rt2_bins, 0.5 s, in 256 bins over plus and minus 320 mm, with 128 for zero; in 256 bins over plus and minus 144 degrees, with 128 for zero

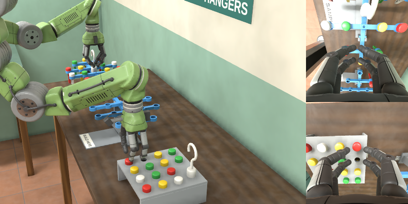R 419 -333 932, 0 0 -100, -1 100 0, 32, tips 18 -24 147, 18 24 147, -18 23 146, -18 -24 147. L 471 329 1010, -1 0 -100, 100 1 -1, 3, tips 18 9 147, 18 -9 147, -18 -10 147, -18 10 147. Base. Camera 76 -1335 1584, 34 84 -41, 93 -38 0

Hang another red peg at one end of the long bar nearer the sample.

0 128 128 122 128 128 128 205 128 130 128 128 126 128 128 127 128 128 130 128 128 128 128 128 128 128 250 128 128 128 128 128 128 128 128 128 128 128 128 128 128 128
